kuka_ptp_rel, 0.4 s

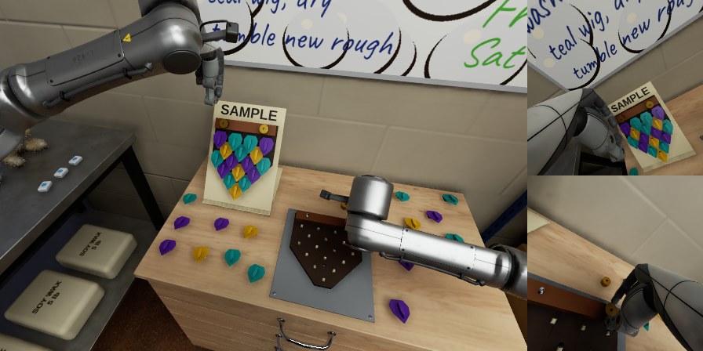R joints 42 47 -65 119 21 -94 97, 596 -197 47, -1 0 -100, 92 -39 -1, 14, tips 15 28 135, 17 68 135, 7 48 68, -11 47 60. L joints 74 55 -48 119 61 -97 71, 654 162 362, 0 0 -100, -100 0 0, 5, tips 17 -35 122, 19 -66 124, 7 -47 80, -11 -44 71. Torso joints 732. Base. Camera 138 8 635, 72 7 -69, 9 -100 0

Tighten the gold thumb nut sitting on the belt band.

R: PTP_REL {A1 1.03, A2 10.29, A3 -2.75, A4 1.57, A5 5.54, A6 28.35, A7 -26.61}
R: GRIP(15.3)
R: SET_thumb({thumb_x -0.5, thumb_y -2.1, thumb_z -0.7})
R: SET_index({index_x 0.0, index_y 2.1, index_z 0.0})
L: PTP_REL {A1 -0.13, A2 0.06, A3 0.00, A4 0.14, A5 -0.08, A6 0.05, A7 0.06}
L: GRIP(4.7)
SET_torso({t1 1.0})
